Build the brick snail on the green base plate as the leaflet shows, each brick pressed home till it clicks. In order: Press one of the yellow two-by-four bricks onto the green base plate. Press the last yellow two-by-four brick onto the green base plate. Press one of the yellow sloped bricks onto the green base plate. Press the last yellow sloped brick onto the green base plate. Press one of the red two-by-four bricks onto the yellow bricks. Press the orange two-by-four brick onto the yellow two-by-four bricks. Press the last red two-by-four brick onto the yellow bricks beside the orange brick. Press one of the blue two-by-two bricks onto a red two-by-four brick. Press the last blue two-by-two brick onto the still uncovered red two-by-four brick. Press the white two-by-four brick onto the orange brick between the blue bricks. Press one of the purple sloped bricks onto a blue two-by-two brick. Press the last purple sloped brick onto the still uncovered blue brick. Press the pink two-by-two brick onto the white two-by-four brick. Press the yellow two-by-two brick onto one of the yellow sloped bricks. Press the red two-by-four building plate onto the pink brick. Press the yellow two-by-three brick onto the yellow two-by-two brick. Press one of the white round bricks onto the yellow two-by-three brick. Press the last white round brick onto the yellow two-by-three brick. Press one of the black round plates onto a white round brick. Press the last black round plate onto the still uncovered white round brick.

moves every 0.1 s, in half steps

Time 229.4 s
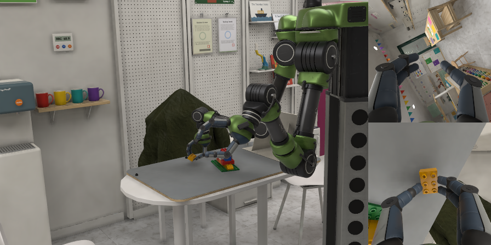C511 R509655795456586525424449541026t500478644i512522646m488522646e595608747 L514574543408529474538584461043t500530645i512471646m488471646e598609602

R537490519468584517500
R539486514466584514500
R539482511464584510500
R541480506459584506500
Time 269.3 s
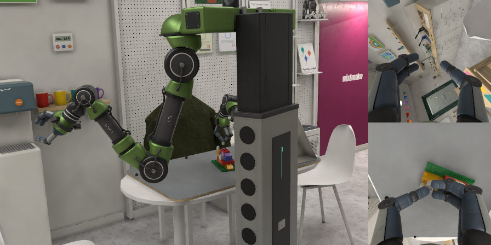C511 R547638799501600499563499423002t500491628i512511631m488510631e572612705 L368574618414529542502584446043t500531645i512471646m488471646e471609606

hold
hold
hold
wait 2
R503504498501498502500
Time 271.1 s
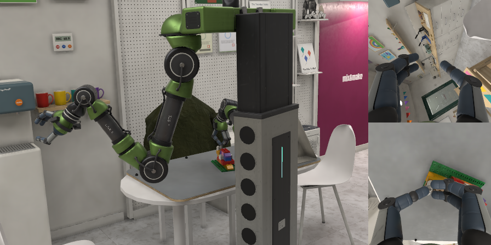C511 R546644801500600501564501423003t500491629i512510630m488510631e572612705 L368574618414529542502584446043t500531645i512471646m488471646e471609606

R498508497
R501508497
R502512499500500500500
R502516499
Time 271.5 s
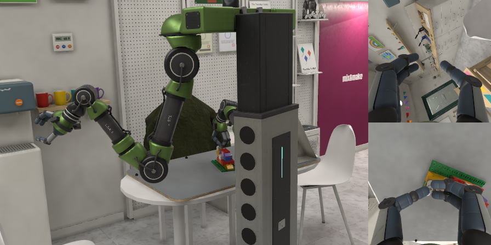C511 R545645800500600500564500423002t500491629i512511630m488510631e572612705 L368574618414529542502584446043t500531645i512471646m488471646e471609606

R501520497t500503498m500497498
R502522496i500497499
R502516496
hold
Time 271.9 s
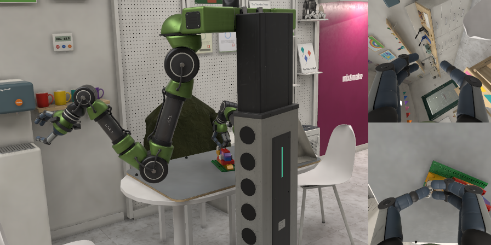C511 R545646801500600501564501423002t500491628i512511630m488511630e572612704 L368574618414529542502584446043t500531645i512471646m488471646e471609606

R501508497m500497499
R501502497
R501500497
hold
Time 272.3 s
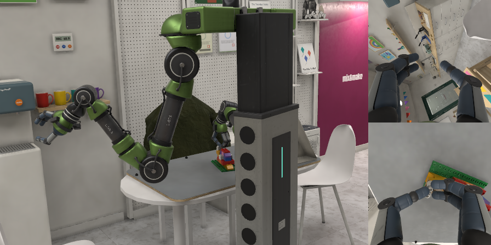C511 R545646801500600500564500423002t500491628i512511630m488511630e572612704 L368574618414529542502584446043t500531645i512471646m488471646e471609606

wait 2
R502500499t500501499i500498499m500498499
R502498499t500500499i500500499m500500499
Rt500498500i500502500m500502500
Rt500497500i500503500m500503500
Rt500496500i500505500m500505500
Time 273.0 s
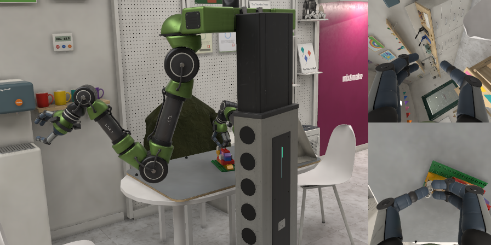C511 R545646800500600500564500423006t500489628i512512630m488512630e572612704 L368574618414529542502584446043t500531645i512471646m488471646e471609606

Rt500492500i500508500m500508500
Rt500492501i500506500m500506500
hold
hold
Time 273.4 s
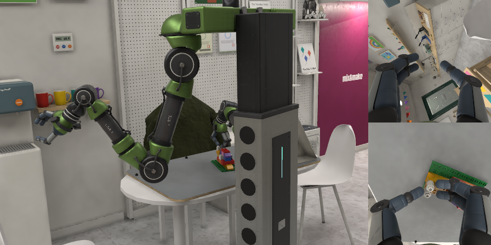C511 R545646800500600500564500423021t500481629i512519630m488519630e572612704 L368574618414529542502584446043t500531645i512471646m488471646e471609606

R489478505500498500500t500497500i500501500m500501500
R472460512500496500500t500498500i500501500
R443452525500488500500
R416458535500480500500
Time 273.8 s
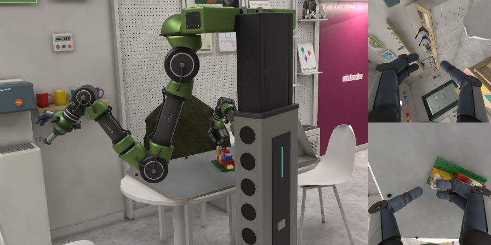C511 R540641803500600500566500425023t500479629i512520630m488519630e570611708 L368574618414529542502584446043t500531645i512471646m488471646e471609606

R398470543500474500500
R389480548500470500500
R387490549500470500500
R385500549501470502500
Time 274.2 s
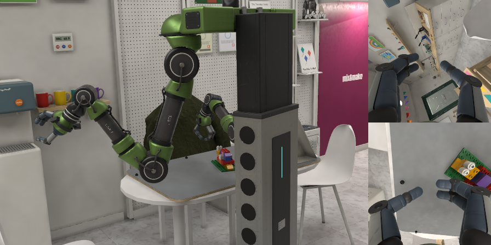C511 R521638811501600500578499437024t500479629i512520630m488520630e564607720 L368574618414529542502584446043t500531645i512471646m488471646e471609606

R386512548501470502500
R390526546501470502500
R401548541501470502500
R416568535501470502500
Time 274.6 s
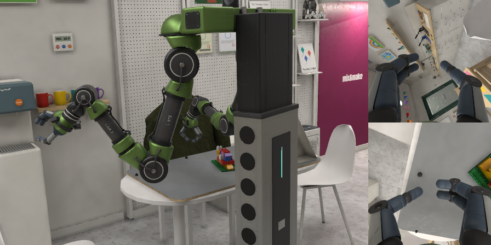C511 R504643819501600500587499452024t500479629i512520630m488520630e555601731 L368574618414529542502584446043t500531645i512471646m488471646e471609606

R443580525501472502500
R466578514501478502500
R487556506501486502500
R497530502
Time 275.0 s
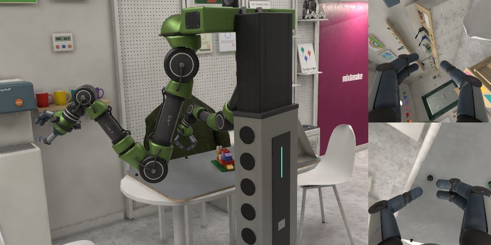C511 R497655821501600500593499462024t500479629i512520630m488520630e551596737 L368574618414529542502584446043t500531645i512471646m488471646e471609606

hold
hold
R502500499
hold
R502508499
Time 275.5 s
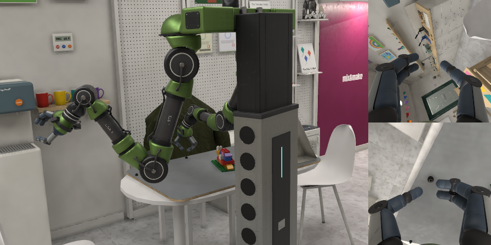C511 R497656821500600500593500463024t500479629i512520630m488520630e551596737 L368574618414529542502584446043t500531645i512471646m488471646e471609606

R502522499
R503536498498498501500
R503544498
R503542498
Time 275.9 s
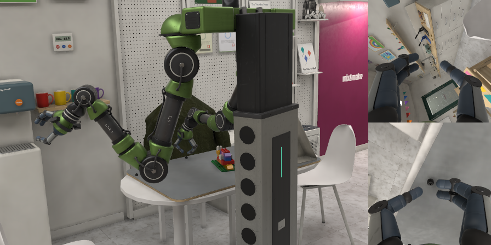C511 R498661821500600499593500463024t500479629i512520630m488520630e551596737 L368574618414529542502584446043t500531645i512471646m488471646e471609606

R502534499
R502524499
hold
hold
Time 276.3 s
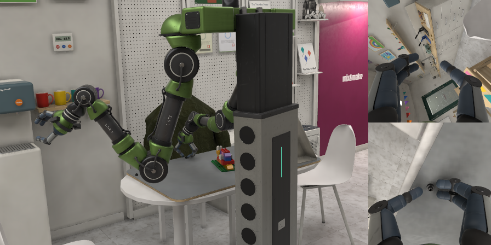C511 R498665821500600499593500463024t500479629i512520630m488520630e551595738 L368574618414529542502584446043t500531645i512471646m488471646e471609606

hold
hold
Rt500504500i500495500m500495500
hold
Rt500504500
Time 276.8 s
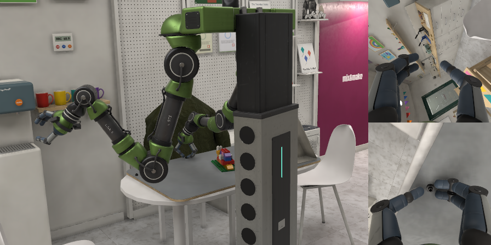C511 R498666821500600499593500463017t500482629i512516630m488516630e551595738 L368574618414529542502584446043t500531645i512471646m488471646e471609606

Rt500504500i500495500m500495500
Rt500504500i500495500m500495500
Rt500504500i500495500
Rt500504500i500495500m500495500
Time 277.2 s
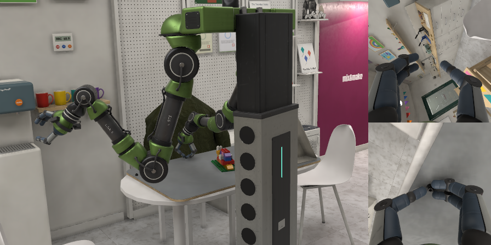C511 R498666821500600499593500463007t500487629i512511630m488511630e551595738 L368574618414529542502584446043t500531645i512471646m488471646e471609606

Rt500504500i500495500m500495500
Rt500504500i500495500m500495500
Rt500499500i500495500m500495500
Rt500502500i500498499m500498499
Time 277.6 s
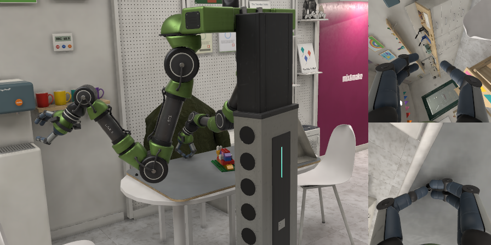C511 R498665821500600500593500463003t500488629i512508632m488508632e551595738 L368574618414529542502584446043t500531645i512471646m488471646e471609606

Rt500504498i500496497m500496497
hold
hold
R502498499
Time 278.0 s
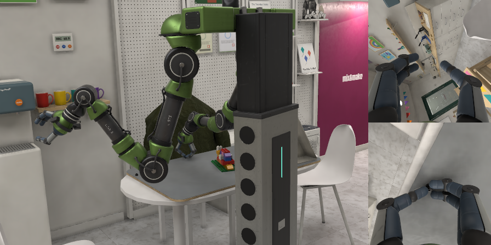C511 R498665821500600500593500463002t500489629i512508631m488508631e551595738 L368574618414529542502584446043t500531645i512471646m488471646e471609606

R502490499
R503472498
R503446498500502500500
R513420494501508502500
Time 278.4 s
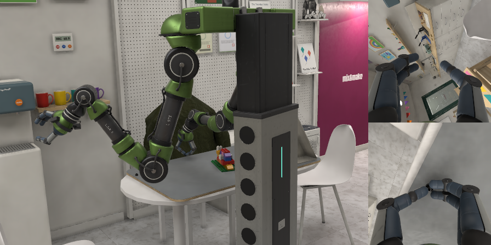C511 R498660821500600499593500463002t500489629i512508631m488508631e551596737 L368574618414529542502584446043t500531645i512471646m488471646e471609606

R526398489501516502500
R546392479501524502500
R567398469501528502500
R588416461501530502500
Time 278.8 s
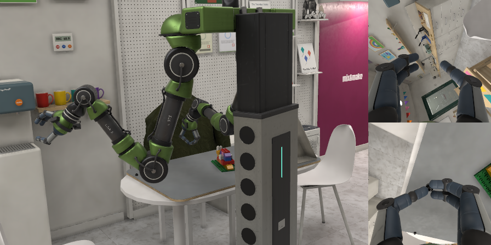C511 R505644818499600501587502451002t500489629i512508631m488508631e555600732 L368574618414529542502584446043t500531645i512471646m488471646e471609606

R605440453501530502500
R616462448501530502500
R623482444501530502500
R626494445501530502500
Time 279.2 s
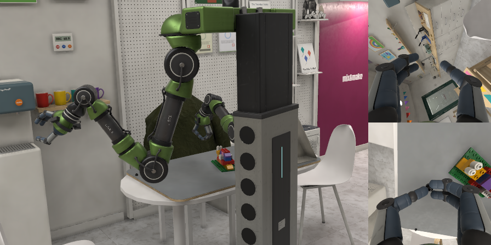C511 R524637810497600503578504437002t500489629i512508631m488508631e564607721 L368574618414529542502584446043t500531645i512471646m488471646e471609606

R627504444501528502500
R616512448501526502500
R599522454501524502500
R571522466500520500500
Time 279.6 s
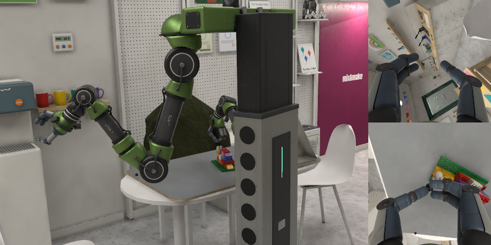C511 R542640802496600504568506427002t500489629i512508631m488508631e571611707 L368574618414529542502584446043t500531645i512471646m488471646e471609606

R542516481
hold
hold
hold
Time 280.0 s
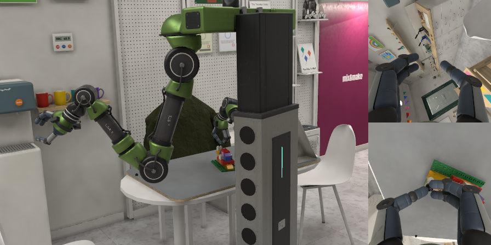C511 R545641800497600504565505424002t500489629i512508631m488508631e572612704 L368574618414529542502584446043t500531645i512471646m488471646e471609606

hold
R502502496502500499500
R502506496
R502506496
hold
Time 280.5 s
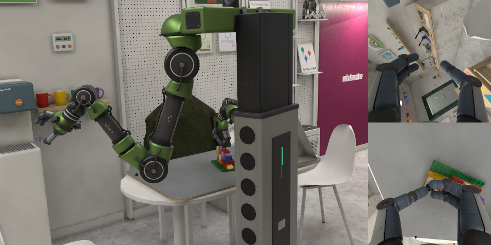C511 R546642800497600504565505424002t500489629i512508631m488508631e572612703 L368574618414529542502584446043t500531645i512471646m488471646e471609606

R502502499
hold
hold
hold
R502500499
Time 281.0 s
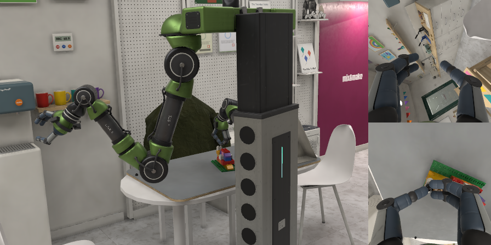C511 R546642800497600504565505424002t500489629i512508631m488508631e572612703 L368574618414529542502584446043t500531645i512471646m488471646e471609606

R502504499
R502506499
R502508499
R502512499
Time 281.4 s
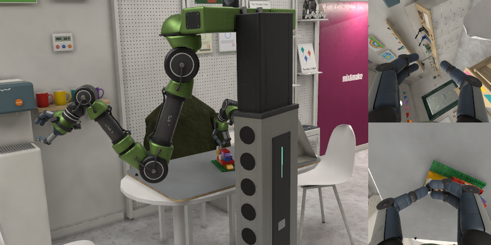C511 R546643800497600504565505424002t500489629i512508631m488508631e572612702 L368574618414529542502584446043t500531645i512471646m488471646e471609606

R501514497
R502518496500498500500
R502520496
hold
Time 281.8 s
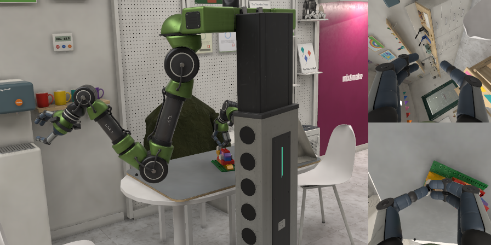C511 R546645800497600505565506425002t500489629i512508630m488508630e572612702 L368574618414529542502584446043t500531645i512471646m488471646e471609606

R502514496498500501500
R502506499
R502500499
hold
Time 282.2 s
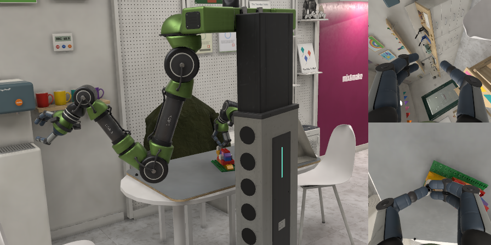C511 R546645800497600504565506424002t500489629i512508630m488508630e572612702 L368574618414529542502584446043t500531645i512471646m488471646e471609606

hold
R502500499
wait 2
Rt500503499i500498499m500498499
R502498499t500498500i500503500m500503500
Rt500493500i500509500m500509500
Rt500491501i500511500m500511500
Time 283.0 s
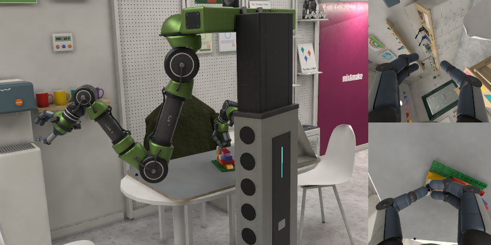C511 R546645800497600504565505424006t500487629i512510630m488510630e572612702 L368574618414529542502584446043t500531645i512471646m488471646e471609606

hold
hold
hold
hold
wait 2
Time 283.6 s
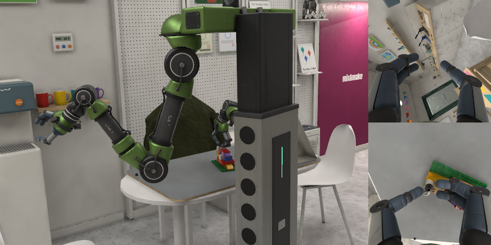C511 R546645800497600504565505424022t500480630i512519631m488519631e572612702 L368574618414529542502584446043t500531645i512471646m488471646e471609606

R480484491500498500500t500499500i500501500m500501500
R457472479500492500500
R424470467500480500500i500501500
R401478457499466498500
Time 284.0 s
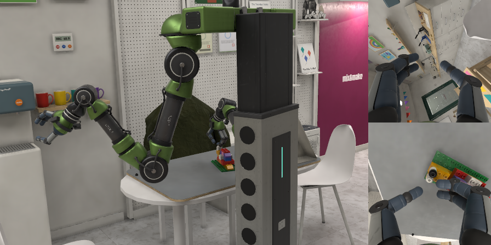C511 R538641797497600504570505429024t500479630i512520631m488520631e572612702 L368574618414529542502584446043t500531645i512471646m488471646e471609606

R387488452499456498500
R380496449497452499500
R379504447498452501500
R379508447498452501500
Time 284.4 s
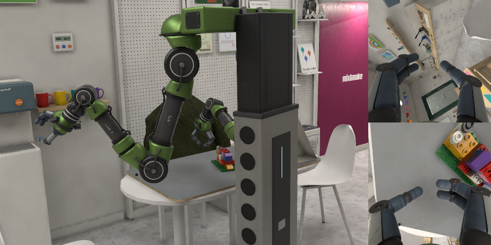C511 R518641788497600502586504450024t500479630i512520631m488520631e569612703 L368574618414529542502584446043t500531645i512471646m488471646e471609606

R378510445498450501500
R377510448500450500500
R377514448499450498500
R377514448499450498500
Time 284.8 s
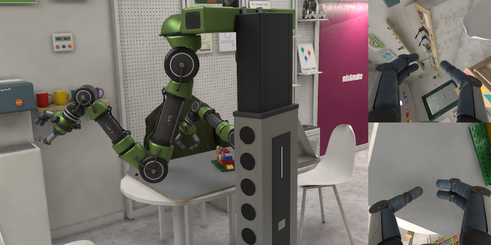C511 R498643780498600501597502476024t500479630i512520631m488520631e564611706 L368574618414529542502584446043t500531645i512471646m488471646e471609606

R377514448498450501500
R379516447498450501500
R379518447498452501500
R379516447500452500500
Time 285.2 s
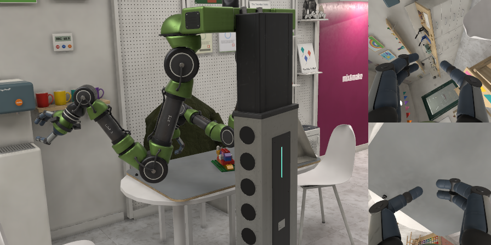C511 R477646772499600500600501504024t500479630i512520631m488520631e555609710 L368574618414529542502584446043t500531645i512471646m488471646e471609606

R377516448500452500500
R379518447500450500500
R379518447500450500500
R379520447500450500500
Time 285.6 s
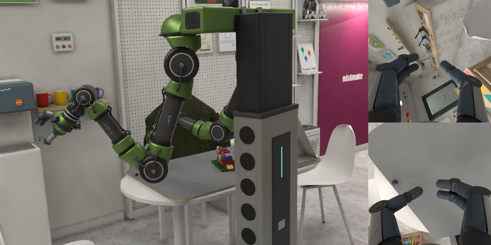C511 R457649763500600500595500532024t500479630i512520631m488520631e543604714 L368574618414529542502584446043t500531645i512471646m488471646e471609606

R379522447500450500500
R383524449500452500500
R399526456500456500500
R420526464500464500500
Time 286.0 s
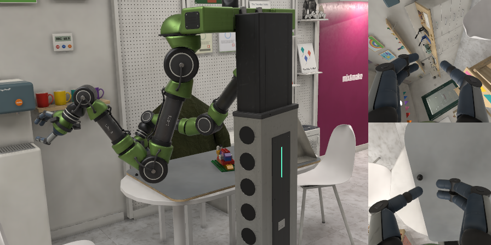C511 R438654755501600500583499556024t500479630i512520631m488520631e528595719 L368574618414529542502584446043t500531645i512471646m488471646e471609606

R451518476501476502500
hold
hold
hold
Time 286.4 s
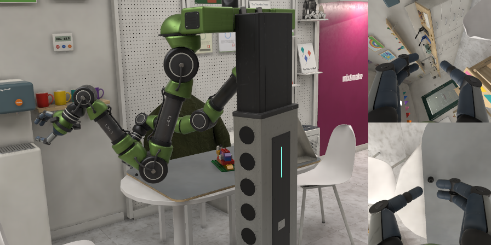C511 R434656753500600501579499562024t500479630i512520631m488520631e522590720 L368574618414529542502584446043t500531645i512471646m488471646e471609606

hold
R502500499
R502508499
R503522501498500501500
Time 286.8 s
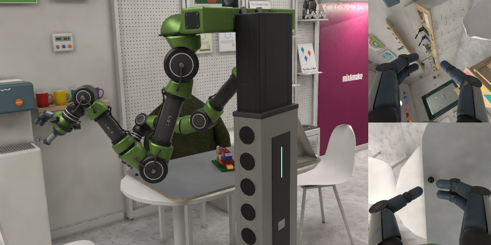C511 R433656753500600501579499562024t500479630i512520631m488520631e522590720 L368574618414529542502584446043t500531645i512471646m488471646e471609606

R504534500
R505542501
R505542501
R504536500500500500500
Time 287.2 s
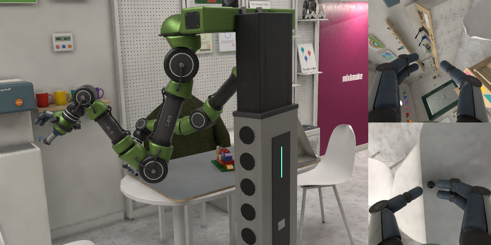C511 R434663753500600500579500562024t500479630i512520631m488520631e521589721 L368574618414529542502584446043t500531645i512471646m488471646e471609606

R504524500
hold
R503504501
hold
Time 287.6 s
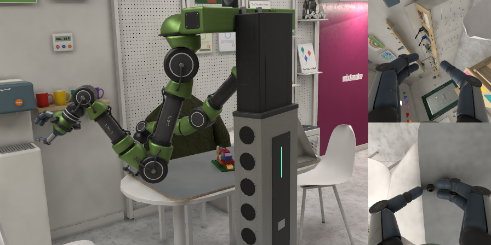C511 R434666753500600500579500562024t500479630i512520631m488520631e520588721 L368574618414529542502584446043t500531645i512471646m488471646e471609606

hold
R502498499
Rt500505500i500496500m500496500
Ri500495500m500495500
Rt500505500i500495500m500495500
Rt500505500i500495500m500495500
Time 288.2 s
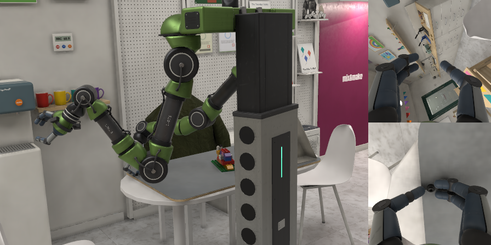C511 R434666753500600500579500562015t500483630i512516631m488516631e520588721 L368574618414529542502584446043t500531645i512471646m488471646e471609606

Rt500505500i500495500m500495500
Rt500505500i500495500m500495500
Rt500505500i500495500m500495500
Rt500505500i500495500m500495500
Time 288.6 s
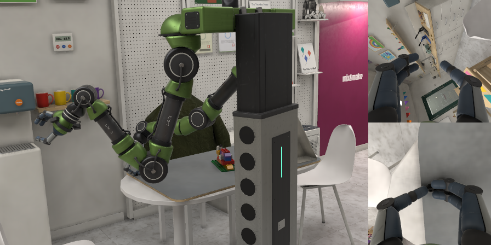C511 R434666753500600500579500562005t500489630i512511631m488511631e520588721 L368574618414529542502584446043t500531645i512471646m488471646e471609606

Rt500500499i500494500m500500499
Ri500494499m500500499
Rt500504498i500498498m500497498
Rt500505498i500498498
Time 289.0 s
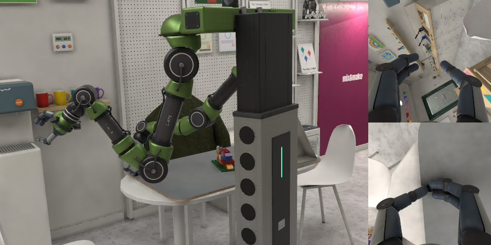C511 R434666753500600500579500562004t500488630i512508632m488511631e520588721 L368574618414529542502584446043t500531645i512471646m488471646e471609606

Ri500499498
Rm500496498
Rt500503499i500498498
R503494501m500495498
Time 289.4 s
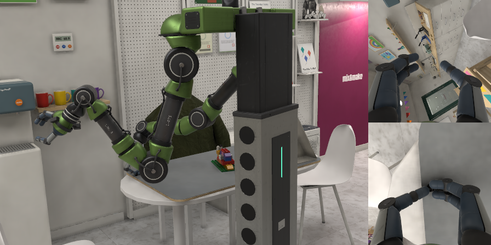C511 R434665753500600500579500562002t500491629i512508631m488511631e520588721 L368574618414529542502584446043t500531645i512471646m488471646e471609606

R505486501500498500500t500504498
R519470507500494500500
R537456515500486500500
R558452523498464501500
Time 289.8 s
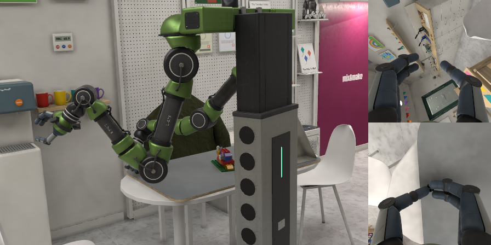C511 R436662754500600500577500564002t500491629i512508630m488511632e522590721 L368574618414529542502584446043t500531645i512471646m488471646e471609606

R574456530498438501500
R582462535497420499500
R586468537499412498500
R588472538501410502500
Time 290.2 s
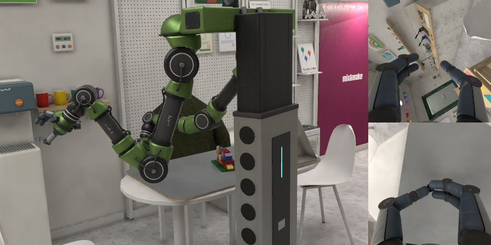C511 R448655759500600500547500588001t500491629i512508630m488511632e526591724 L368574618414529542502584446043t500531645i512471646m488471646e471609606

R590474537506414506500
R588478533522430517500
R586480530538446531500i500499500m500495497
R586484525550452535500
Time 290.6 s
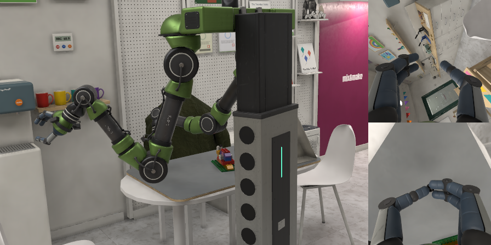C511 R461652765489599508507492599001t500491629i512508630m488511632e535597722 L368574618414529542502584446043t500531645i512471646m488471646e471609606

R584484524556448534500
R580484524558442523500
R573486524558436511500
R566488523557432501500
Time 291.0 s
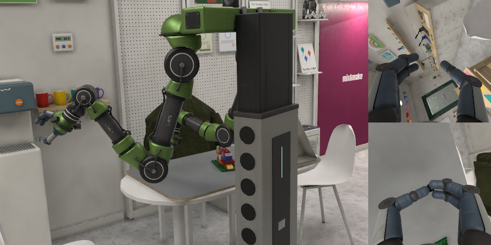C511 R474649770467589532480461590001t500491629i512508630m488511632e551607710 L368574618414529542502584446043t500531645i512471646m488471646e471609606

R562490521553428491500
R559490520550426482500
R557490521544426473500
R556490522540426466500i500500501
